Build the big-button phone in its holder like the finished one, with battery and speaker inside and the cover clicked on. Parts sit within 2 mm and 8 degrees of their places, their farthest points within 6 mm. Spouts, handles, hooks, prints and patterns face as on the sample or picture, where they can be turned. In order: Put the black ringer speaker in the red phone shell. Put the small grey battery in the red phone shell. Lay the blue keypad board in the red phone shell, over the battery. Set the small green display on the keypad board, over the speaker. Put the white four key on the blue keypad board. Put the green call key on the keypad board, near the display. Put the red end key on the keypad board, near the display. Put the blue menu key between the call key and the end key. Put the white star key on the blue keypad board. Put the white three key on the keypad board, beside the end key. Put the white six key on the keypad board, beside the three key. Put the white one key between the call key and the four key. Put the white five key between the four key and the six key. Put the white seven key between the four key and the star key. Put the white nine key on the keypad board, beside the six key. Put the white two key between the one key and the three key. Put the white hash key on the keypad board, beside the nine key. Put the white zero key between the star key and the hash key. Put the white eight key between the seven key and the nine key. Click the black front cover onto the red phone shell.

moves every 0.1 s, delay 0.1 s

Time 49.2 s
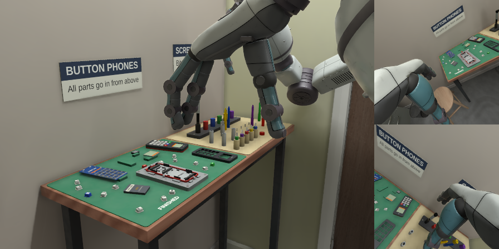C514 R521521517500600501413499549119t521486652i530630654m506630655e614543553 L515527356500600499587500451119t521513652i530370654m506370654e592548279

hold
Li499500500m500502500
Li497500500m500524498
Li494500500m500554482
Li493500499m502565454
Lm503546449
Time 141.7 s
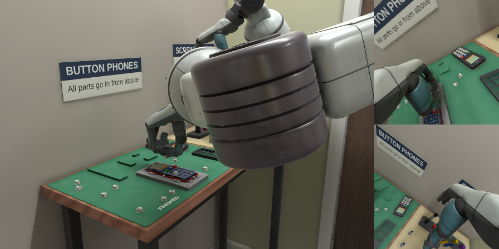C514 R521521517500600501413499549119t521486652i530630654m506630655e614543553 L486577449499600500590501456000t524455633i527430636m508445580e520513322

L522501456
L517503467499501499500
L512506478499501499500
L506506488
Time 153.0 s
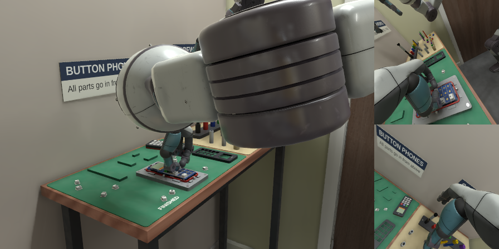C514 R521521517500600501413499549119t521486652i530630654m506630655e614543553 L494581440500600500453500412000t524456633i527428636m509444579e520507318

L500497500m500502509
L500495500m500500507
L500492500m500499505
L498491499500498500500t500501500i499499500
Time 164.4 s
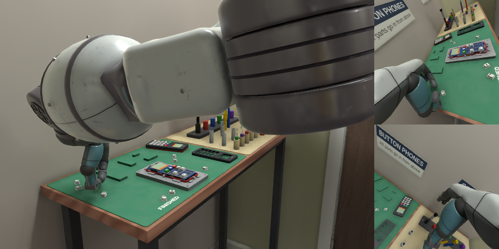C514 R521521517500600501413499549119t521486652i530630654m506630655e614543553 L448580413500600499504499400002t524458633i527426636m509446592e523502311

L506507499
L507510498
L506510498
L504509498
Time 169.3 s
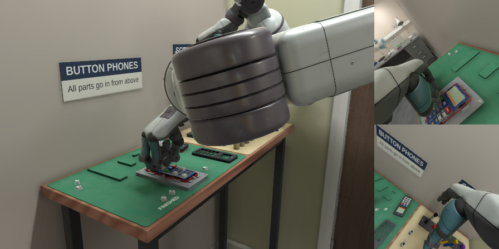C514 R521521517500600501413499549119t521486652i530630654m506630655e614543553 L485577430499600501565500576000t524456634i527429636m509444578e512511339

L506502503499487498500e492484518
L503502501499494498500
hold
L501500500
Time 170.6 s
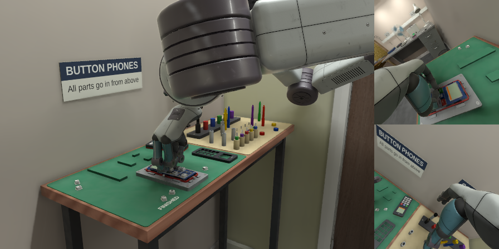C514 R521521517500600501413499549119t521486652i530630654m506630655e614543553 L489579433500600500548501588000t524456634i527429636m509444578e508502348

Le499494501
Lt501495498i501504499
Lt500498499i500501499
Lt500501500i500499500
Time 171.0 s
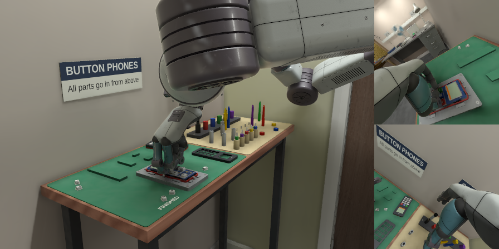C514 R521521517500600501413499549119t521486652i530630654m506630655e614543553 L489580433500600500548501588000t524456634i527429636m509444578e507499349

hold
Lt500502500i500499500
Lt500501500i500498500m500501505
Lt500499500i500499500m500502509
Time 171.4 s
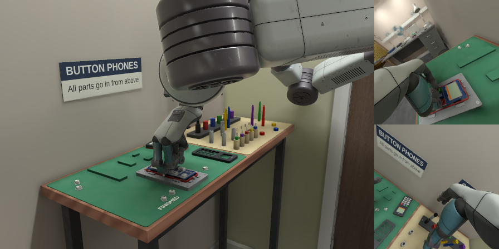C514 R521521517500600501413499549119t521486652i530630654m506630655e614543553 L489580433500600500548500588001t524457634i527428636m509444578e507499349

Lm500502509
L500499500m500500507
L500497500m500500506e499493501
L500494500e498488502
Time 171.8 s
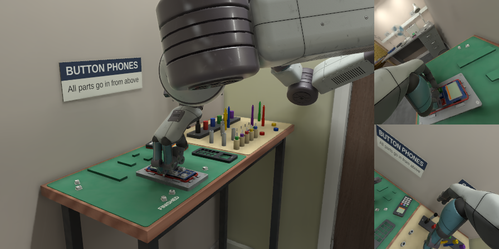C514 R521521517500600501413499549119t521486652i530630654m506630655e614543553 L489580433500600500548500588000t524456634i527427636m509446588e507499349

L500491500e498485502
L501492503500502500500t500501500e498487503
L500492508500506500500
L500495517500513500500
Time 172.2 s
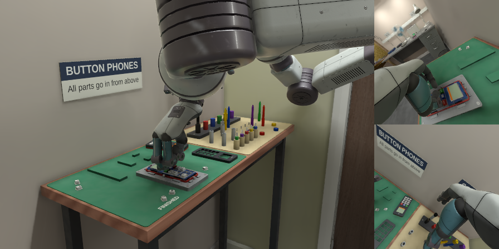C514 R521521517500600501413499549119t521486652i530630654m506630655e614543553 L489577433499600500548500588000t524456634i527427636m509446592e507494349

L499496529500522500500
L500499539500530500500e496492518
L501500544500534500500e496490518
L501501547501537500500e497491517
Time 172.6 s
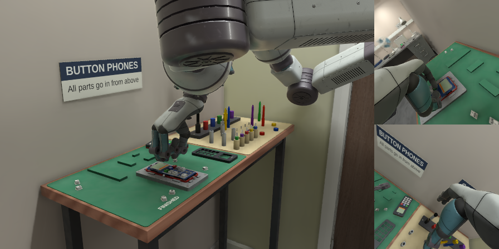C514 R521521517500600501413499549119t521486652i530630654m506630655e614543553 L489576443500600499570500571000t524457634i527427636m509446592e505492355

L500503547501537500500e498494515
L500505544501535500500e498494511
L500506538501531501500e499498510
L500507530501524500500e499500505
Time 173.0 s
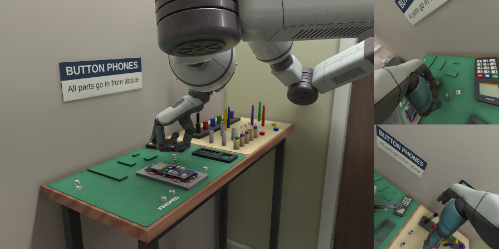C514 R521521517500600501413499549119t521486652i530630654m506630655e614543553 L489577462500600499596500529000t524457634i527427636m509446592e504488362

L500507520502516500500e500501503
L500506511502509500500
hold
hold
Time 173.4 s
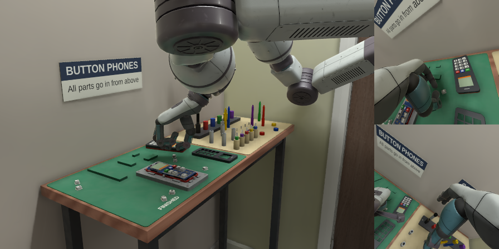C514 R521521517500600501413499549119t521486652i530630654m506630655e614543553 L490580471500600499600500504000t524457634i527427636m509446592e504488364

hold
hold
hold
L499504503
L499508506
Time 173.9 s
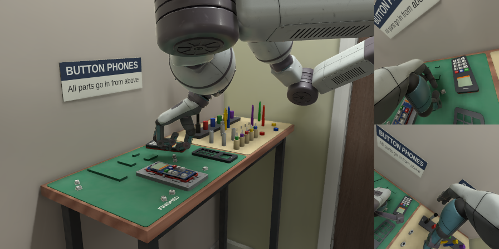C514 R521521517500600501413499549119t521486652i530630654m506630655e614543553 L490580471500600500600500503000t524457634i527427636m509446592e504488364

L500510507
L500510507
L500509505
L500508502
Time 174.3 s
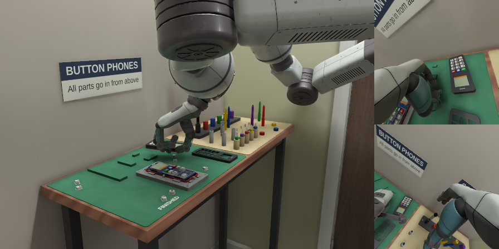C514 R521521517500600501413499549119t521486652i530630654m506630655e614543553 L489583473500600500600500503000t524457634i527427636m509446592e504491367

L500505500
L500504500
hold
hold
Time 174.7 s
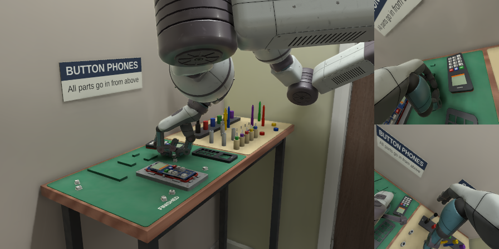C514 R521521517500600501413499549119t521486652i530630654m506630655e614543553 L489586474500600500600500503000t524457634i527427636m509446592e504492368

Lt500498500i500502500
Lt500494500i500506500
hold
Lt500499499i500503499
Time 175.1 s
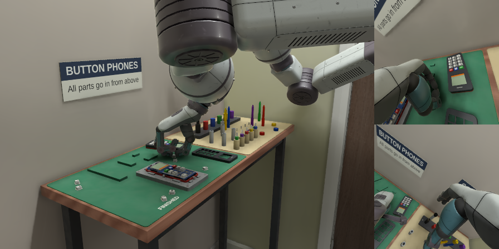C514 R521521517500600501413499549119t521486652i530630654m506630655e614543553 L489586474500600500600500503000t524454634i527430637m509446592e504493368

Lt501499498
Lt501496497i501505496m500500497
Lt501495497m500501496
Lt501494497i501505497m500500496
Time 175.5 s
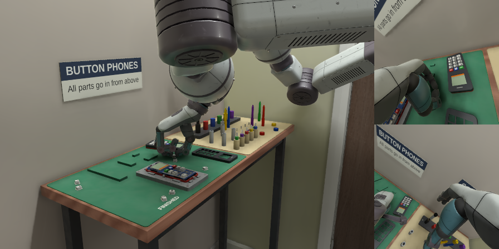C514 R521521517500600501413499549119t521486652i530630654m506630655e614543553 L489586474500600500600500503000t524455633i527430636m509446591e504493368

Lm500500496
Lm500500496
Lm500500496
hold
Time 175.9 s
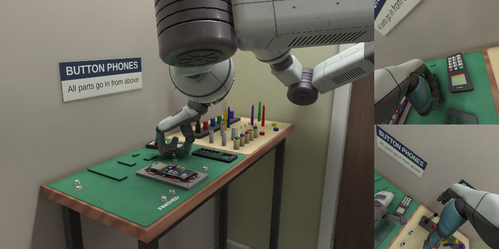C514 R521521517500600501413499549119t521486652i530630654m506630655e614543553 L489586474500600500600500503000t524455633i527430636m509446585e504493368

L500499500m500500496
L500497500
L500494500
L500492500m500499498e500494500
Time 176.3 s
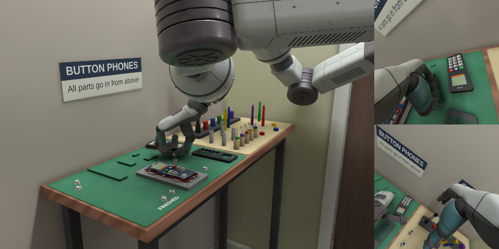C514 R521521517500600501413499549119t521486652i530630654m506630655e614543553 L489585474500600500600500503000t524455633i527430636m509446581e504492367

L500489496500501500500e500491495
L501485489500504500500e501488485
L503485476500509500500m500499499e503487465
L505486462500515500500e508488446
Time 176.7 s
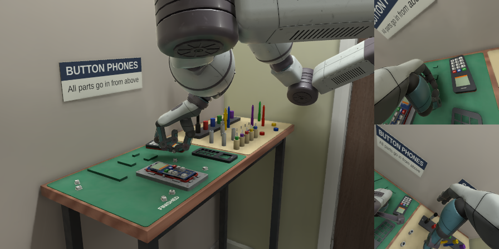C514 R521521517500600501413499549119t521486652i530630654m506630655e614543553 L490580471500600500600500499000t524455633i527430636m509445579e504489365

L506491447500519499500e515490429
L506493440500522499500e523491416
L507497441500522499500e528494418
L507501448500520500500e529496430
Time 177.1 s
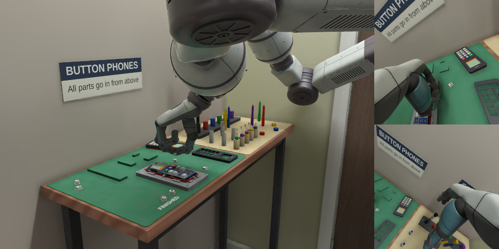C514 R521521517500600501413499549119t521486652i530630654m506630655e614543553 L492577451500600500596500473000t524455633i527430636m509444579e509485339

L505503460500516500500e526498446
L502504474500510499500e518500466
L501505486500505499500e510501482
L501505494500502499500
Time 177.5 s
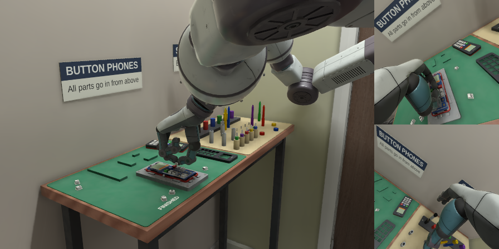C514 R521521517500600501413499549119t521486652i530630654m506630655e614543553 L494578436500600500589500455000t524455633i527430636m509444579e519484316

hold
hold
hold
hold
L500502498
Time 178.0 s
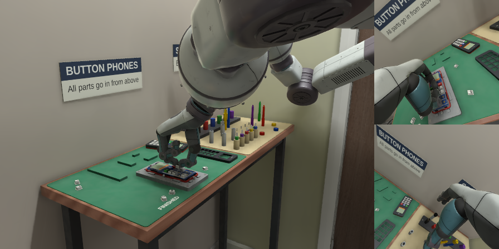C514 R521521517500600501413499549119t521486652i530630654m506630655e614543553 L494578435500600500589500454000t524455633i527430636m509444579e520484314

L500504497
L500506496
L500506498
L500506499
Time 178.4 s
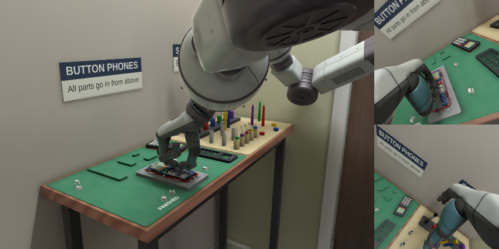C514 R521521517500600501413499549119t521486652i530630654m506630655e614543553 L494580434500600500589500454000t524455633i527430636m509444579e520485314

L500504500
hold
Lt501496498i501504498
Lt500499499i500501499
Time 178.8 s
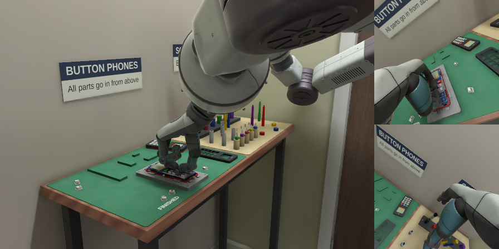C514 R521521517500600501413499549119t521486652i530630654m506630655e614543553 L494581434500600500589500454000t524455633i527430636m509444579e521485314

Lt500501500i500499500
hold
Lt500501500
hold
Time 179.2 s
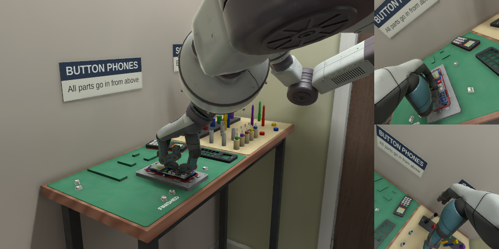C514 R521521517500600501413499549119t521486652i530630654m506630655e614543553 L494581434500600500589500454000t524456633i527430635m509444579e521485314

Lt500499500i500498501
Lt500499500
Li499498501
hold
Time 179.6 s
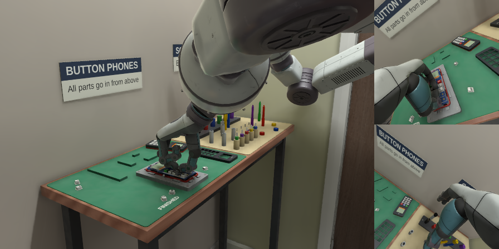C514 R521521517500600501413499549119t521486652i530630654m506630655e614543553 L494581434500600500589500454000t524455633i527430635m509444579e521485314

hold
hold
Li499498501
hold
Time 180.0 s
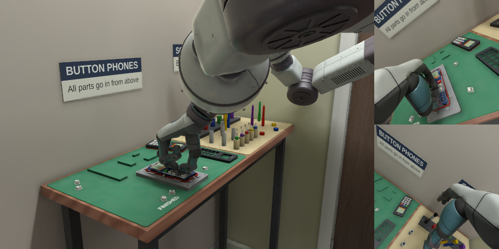C514 R521521517500600501413499549119t521486652i530630654m506630655e614543553 L494581434500600500589500454000t524455633i527430635m509444579e521485314

Li499497501
hold
hold
L500499500
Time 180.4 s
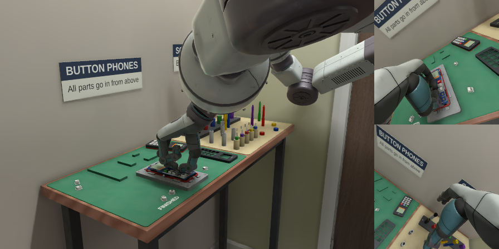C514 R521521517500600501413499549119t521486652i530630654m506630655e614543553 L494581434500600500589500454000t524455633i527429635m509444579e521485314

L500497500
L500494500
L499492499500501500500t500502500i500499500m500501504
L497491493500505500500t500503500i500498499m500501508
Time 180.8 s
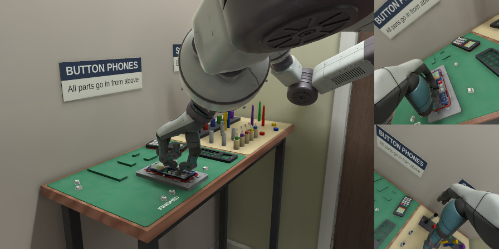C514 R521521517500600501413499549119t521486652i530630654m506630655e614543553 L494579434500600500589500454000t524455633i527427636m509445579e521485313

L494492484500510500500i500499499m500502509
L489495470500517500500m500500508e525493465
L485499459500523499500m500500506e533492456
L484501455500525499500
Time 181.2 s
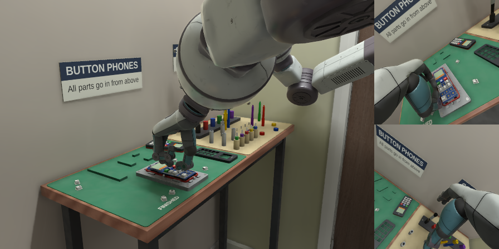C514 R521521517500600501413499549119t521486652i530630654m506630655e614543553 L491577426500600499579500439001t524458633i527425635m509446590e526483305

L485502459501524500500
L486504464501521500500
L488507471500517500500
L491508479500513500500
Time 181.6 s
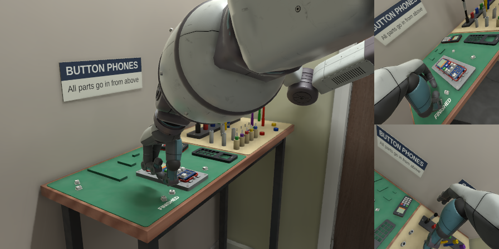C514 R521521517500600501413499549119t521486652i530630654m506630655e614543553 L486578410500600500556500417002t524458633i527425635m509446592e539483291

L495506489
L498503496500503499500e503504497
hold
hold
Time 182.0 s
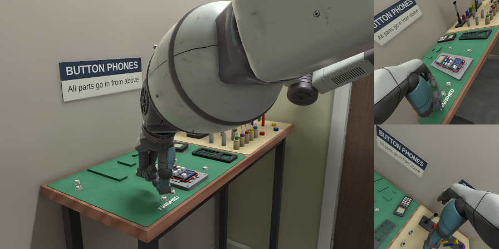C514 R521521517500600501413499549119t521486652i530630654m506630655e614543553 L484580406500600500548500412002t524458633i527425635m509446592e541484288

hold
L503504500
L507507501
L508510501
L507510501
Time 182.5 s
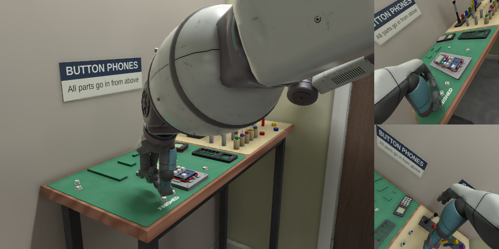C514 R521521517500600501413499549119t521486652i530630654m506630655e614543553 L485581406501600500548500412002t524458633i527425635m509446592e541485288

L504510500
L502508500
L501506500
hold
